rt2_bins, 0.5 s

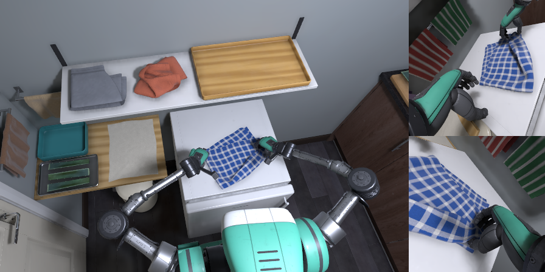R 542 -248 40, 3 1 -100, 92 40 3, 37, tips 15 21 124, 21 73 124, 4 72 125, -12 72 122, -28 74 110. L 479 84 157, 1 0 -100, -84 54 -1, 65, tips 15 -7 124, 21 -86 125, 4 -87 125, -12 -87 122, -28 -89 109. Base. Camera 3 214 1360, 45 -13 -88, -19 -98 4

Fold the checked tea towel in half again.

0 128 128 133 129 129 130 160 128 128 128 128 128 129 128 128 128 128 128 128 128 128 128 128 128 128 128 128 128 82 128 128 128 128 128 128 128 128 128 128 128 128 128 128 128 128 128 128
